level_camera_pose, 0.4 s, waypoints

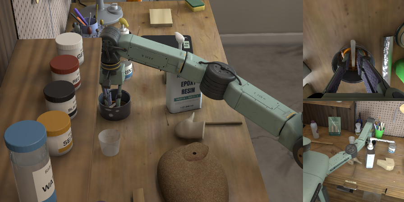R -134 1026 1391, 0 100 0, -99 0 14, 19. Base. Camera 1980, 0 59 81, 100 0 0
R466757598500600500401500514019 B500500500

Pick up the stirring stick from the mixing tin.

R466758597500600500401500513000
